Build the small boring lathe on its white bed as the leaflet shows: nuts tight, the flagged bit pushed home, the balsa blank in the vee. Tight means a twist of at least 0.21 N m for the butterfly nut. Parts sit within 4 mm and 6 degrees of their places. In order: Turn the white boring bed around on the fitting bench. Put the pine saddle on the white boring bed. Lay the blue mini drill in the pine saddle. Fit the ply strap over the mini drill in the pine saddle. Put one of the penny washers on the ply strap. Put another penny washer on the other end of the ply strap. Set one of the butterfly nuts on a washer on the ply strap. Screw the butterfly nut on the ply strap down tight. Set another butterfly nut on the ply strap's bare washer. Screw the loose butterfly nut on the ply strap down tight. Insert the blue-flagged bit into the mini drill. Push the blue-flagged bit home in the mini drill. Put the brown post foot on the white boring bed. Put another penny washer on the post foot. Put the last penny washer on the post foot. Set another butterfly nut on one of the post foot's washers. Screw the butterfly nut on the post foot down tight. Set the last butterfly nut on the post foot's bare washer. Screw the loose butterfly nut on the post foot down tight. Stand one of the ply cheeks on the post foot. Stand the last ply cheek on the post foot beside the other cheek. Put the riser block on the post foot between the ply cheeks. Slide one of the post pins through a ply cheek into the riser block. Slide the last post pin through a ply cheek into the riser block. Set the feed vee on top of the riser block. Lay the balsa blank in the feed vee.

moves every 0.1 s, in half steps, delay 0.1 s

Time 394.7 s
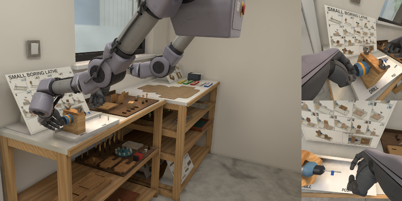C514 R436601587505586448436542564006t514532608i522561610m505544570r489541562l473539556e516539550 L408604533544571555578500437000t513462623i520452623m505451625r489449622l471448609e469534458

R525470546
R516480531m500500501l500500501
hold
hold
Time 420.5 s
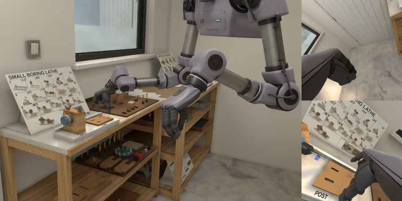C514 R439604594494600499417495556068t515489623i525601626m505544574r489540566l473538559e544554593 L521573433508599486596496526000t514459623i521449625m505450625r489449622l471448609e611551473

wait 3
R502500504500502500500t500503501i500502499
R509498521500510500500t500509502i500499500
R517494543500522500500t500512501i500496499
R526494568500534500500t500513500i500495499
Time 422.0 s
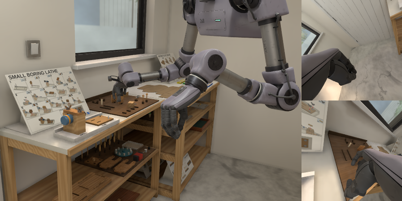C514 R457603635495600501474498597023t515521609i524576610m505544574r489540566l473538559e547548619 L521572433508599486597496526000t514459623i521449625m505450625r489449622l471448609e611551473

R540508594500548498500t500503500i499495500
R538510596500548498500t500501500i500495500
R538512594500546498500
R540514598500548496500t500501500i500498500
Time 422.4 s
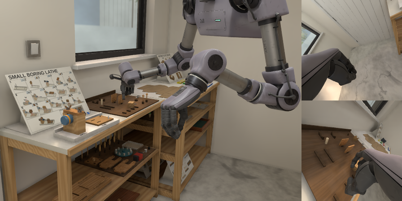C514 R465605655497600502509499600016t516525609i523567610m505544574r489540566l473538559e546541632 L521572433508599486597496526000t514459623i521449625m505450625r489449622l471448609e611551473

R540516594498548498500t500499500
R540518596498550498500t500502499i500496499m500500499
R538520592500546498500t500500499i500499500m500500501
R533520582500542498500t500501500m500500501
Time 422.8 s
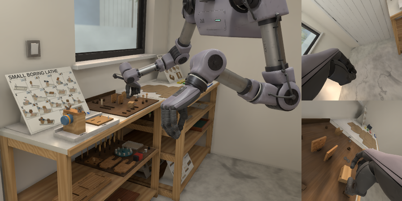C514 R474609675499600501543500590013t516526608i522564609m505544574r489540566l473538559e542534642 L521573433508599486597496526000t514459623i521449625m505450625r489449622l471448609e611551473

R529518570500536498500t500501500i500502500
R524514555500528498500
R517510539500520498500i500501500
R509506519500510500500
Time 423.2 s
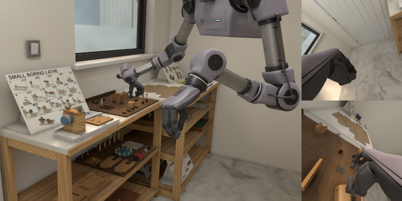C514 R479613688500600500563500578013t516527608i523566609m505544575r489540566l473538559e536531644 L521573433508599486597496526000t514459623i521449625m505450625r489449622l471448609e611551473

hold
hold
hold
hold
R498504502
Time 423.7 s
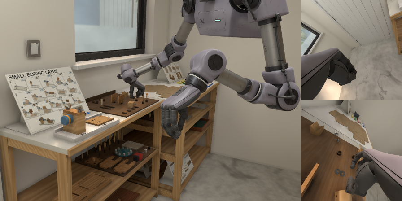C514 R480613690500600500565500576013t516527608i523566609m505544575r489540566l473538559e534531643 L521573433508599486596496526000t514459623i521449625m505450625r489449622l471448609e611551473

R498508504
R498510504
R500512504
R500512504
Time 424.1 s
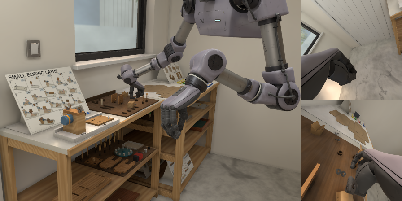C514 R480614691500600500565500576013t516527608i523566609m505544575r489540566l473538559e533532642 L521573433508599486596496526000t514459623i521449625m505450625r489449622l471448609e611551473

R498512504
R498510506
R498510506
R498510504
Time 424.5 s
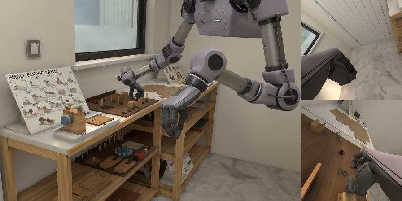C514 R480617692500600500565500576013t516527608i523566609m505544575r489540566l473538559e531533640 L521572433508599486596496526000t514459623i521449625m505450625r489449622l471448609e611551473

R498510504
R500512504
R500512504
R500510504
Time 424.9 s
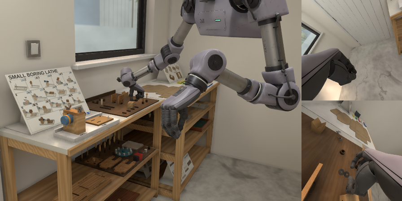C514 R479619693500600500565500576013t516527608i523566609m505544575r489540566l473538559e528534638 L521573433508599486596496526000t514459623i521449625m505450625r489449622l471448609e611551473

R498510506 Lt500498499
R498510504
R500512502
R500512502
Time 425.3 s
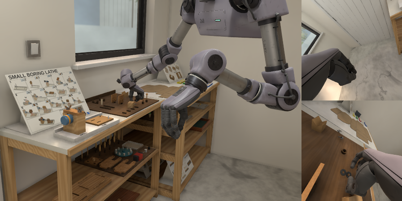C514 R479621694500600500565500576013t516527608i523566609m505544575r489540566l473538559e525534636 L521572433508599486596496526000t514459623i521449625m505450625r489449622l471448609e611551473

R500512500
R500510500
R500508500
Lt501497500
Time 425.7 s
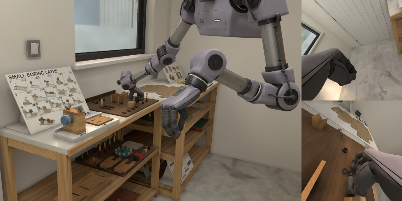C514 R479624694500600500565500576013t516527608i523566609m505544575r489540566l473538559e522535633 L521573433508599486596496526000t514459623i521449625m505450625r489449622l471448609e611551473

hold
hold
hold
R500502500
R500504500500500498500
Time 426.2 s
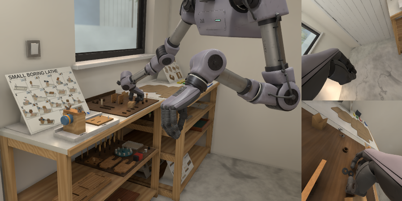C514 R479624694500600500565500576013t516527608i523566609m505544575r489540566l473538559e521535633 L521573433508599486596496526000t514459624i521449625m505450625r489449622l471448609e611551473

R500504500
R500500500500500500500t500500501
hold
hold
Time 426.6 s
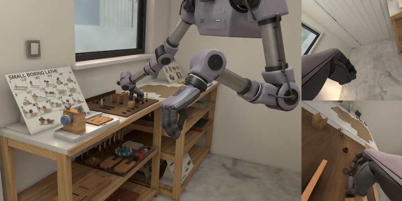C514 R479624694500600501565499576012t515527608i523566609m505544575r489540566l473538559e520535632 L521573433508599486597496526000t514459624i521449625m505450625r489449622l471448609e611551473

hold
Rt500499501
hold
Rt500501500i500499500
Rt500504500i499495500
hold
Rt500504500i499495500
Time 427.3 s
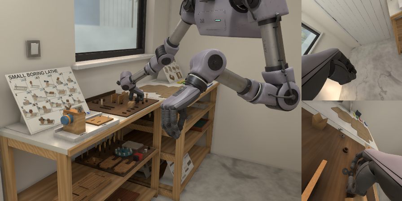C514 R479624694500600501565499576009t515529608i522563609m505544575r489540566l473538559e521535632 L521573433508599486596496526000t514459624i521449625m505450625r489449622l471448609e611551473

Ri499495500
R500502498t500502500i500495500
Rt500498500i500499500
Rt501502499i500498498m500500498r500500499l500500499
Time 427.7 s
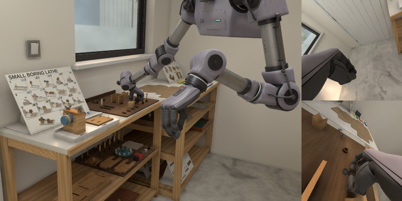C514 R479624694500600501565499576006t515531608i522559610m505544575r489540566l473538559e521535632 L521573433508599486597496526000t514459624i521449625m505450625r489449622l471448609e611551473

Ri500497498m500500497r500500497l500500497
Rt501505499i500495498m500500497
Rm500500497r500500497
Rt501504499m500500497r500500497l500500498
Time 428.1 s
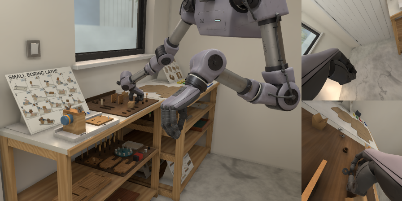C514 R479624694500600501565499576006t515531608i522559609m505544572r489540563l473538557e520535632 L521573433508599486596496526000t514459624i521449625m505450625r489449622l471448609e611551473

Rm500500497l500500498
Rm500500497r500500497l500500498
R502498500
R502492498m500500497r500501498l500501498
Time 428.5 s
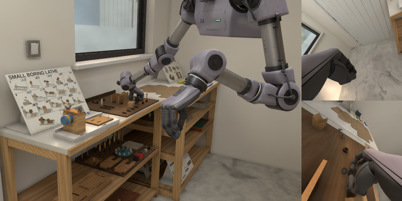C514 R479624694500600501565499576005t516531608i522559610m505544568r489540559l473538554e521535632 L521573433508599486596496526000t514459624i521449625m505450625r489449622l471448609e611551473

R500484500
R500476502
R500468502m500501499r500501499l500501499
R500466500
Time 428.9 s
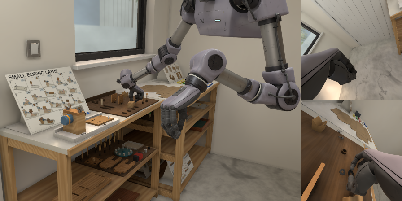C514 R479621694500600501565499576005t516531608i522558610m505544565r488541558l473539552e525535635 L521572433508599486596496526000t514459624i521449625m505450625r489449622l471448609e611551473

R500466500
R498466496
R488476475500498500500
R474490446498496500500
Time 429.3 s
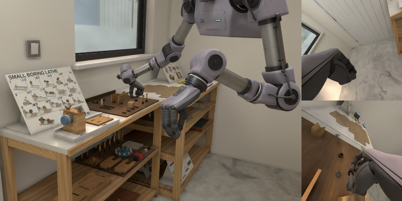C514 R479613693500600501565499576006t516531608i522558610m505545565r488542557l472539552e531532642 L521573433508599486597496526000t514459624i521449625m505450625r489449622l471448609e611551473

R463500416498496500500
R458500407500494500500
R454498401500494500500
R454498401500494500500
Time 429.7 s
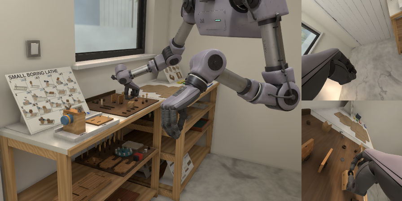C514 R472613679500600501562500578006t516531608i522558610m505545565r488542557l472539552e531536637 L521573433508599485596496526000t514459624i521449625m505450625r489449622l471448609e611551473

R454498403500494500500
R456500403500494500500
R456500403500494500500
R456498401500492500500
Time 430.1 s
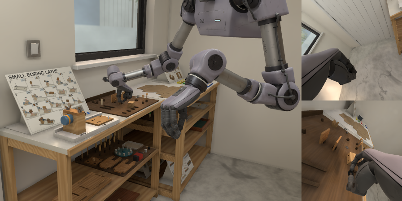C514 R461612655500600501558499581006t516531608i522558610m505545565r488542557l472539552e526542624 L521573433508599485596496526000t514459624i521449625m505450625r489449622l471448609e611551473

R456498401500492500500
R454498401500494500500
R454498401500494500500
R456498403500494500500
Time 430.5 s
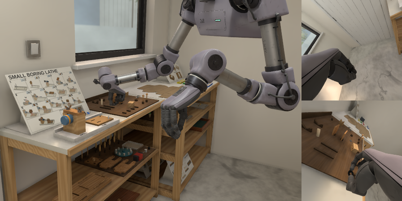C514 R452612634500600501554499584006t516531608i522558610m505545565r488542557l472539552e519546607 L521572433508599485596496526000t514459624i521449625m505450625r489449622l471448609e611551473

R456500401500494500500
R454500403500494502500
R458498409500494502500
R465500420500494500500
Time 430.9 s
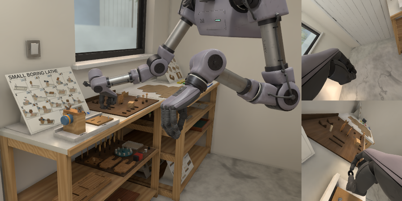C514 R442611614499600501550499586006t516531608i522558610m505545565r488542557l472539552e510544591 L521572433508599485596496526000t514459624i521449625m505450625r489449622l471448609e611551473

R474510444500496500500
R486520471
R495518490
R498508496
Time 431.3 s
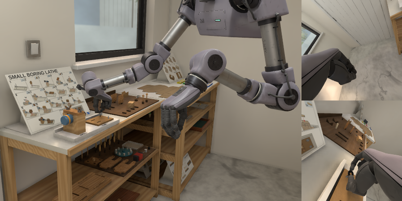C514 R438614604500600501548499588006t516531608i522558610m505545565r488542557l472539552e503540581 L521573433508599485596496526000t514459624i521449625m505450625r489449622l471448609e611551473

hold
hold
hold
R500504502498500500500
R502508502
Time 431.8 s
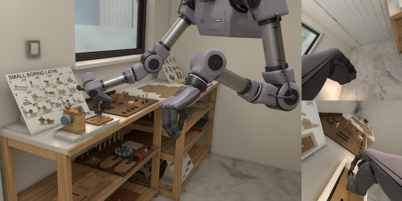C514 R437614603499600501548499588006t516531608i522558610m505545565r488542557l472539552e503540580 L521573433508599486596496526000t514459624i521449625m505450625r489449622l471448609e611551473

R502510502
R500510500
R498508500
R500498500
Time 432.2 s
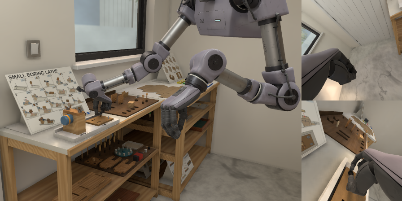C514 R438616603499600500548500588006t515531608i522558610m505545565r488542557l472539552e502539580 L521572433508599486596496526000t514459624i521449625m505450625r489449622l471448609e611551473

hold
Rt500505498
hold
hold
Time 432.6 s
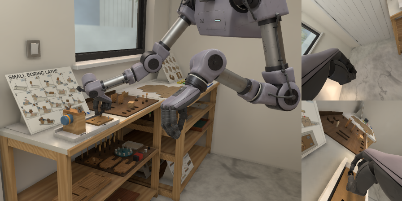C514 R438616604499600500548500588006t515531608i522558610m505545565r488542557l472539552e502539580 L521573433508599486596496526000t514459624i521449625m505450625r489449622l471448609e611551473

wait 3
R498502500
R498506500
R500508500
R500510500
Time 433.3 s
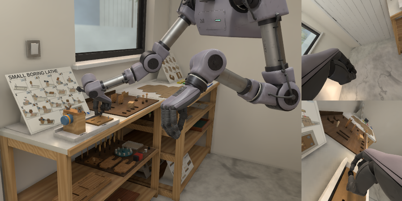C514 R437616604499600500548500588006t515531608i522558610m505545565r488542557l472539552e502539580 L521572433508599486596496526000t514459624i521449625m505450625r489449622l471448609e611551473

R500510500
R500510500
R502510500
hold
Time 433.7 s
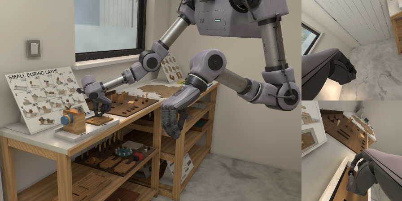C514 R437618604499600500548500588006t515531608i522558610m505545565r488542557l472539552e500538580 L521573433508599486596496526000t514459624i521449625m505450625r489449622l471448609e611551473

R500502500
hold
hold
Rt501503499i500497499
